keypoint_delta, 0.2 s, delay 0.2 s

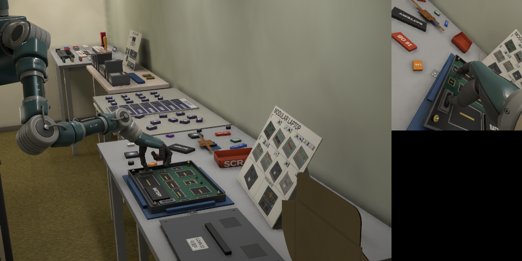R -171 659 1851, 10 99 3, 94 -10 32, 54, tips 14 12 124, 24 82 126, 7 81 125, -10 40 66, -22 39 59. Base. Camera 704, -1 28 96, 100 4 0

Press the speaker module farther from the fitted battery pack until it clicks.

R498517499496499498505499500t501500500i500500500m500500500r500500500l500500500 B500500500
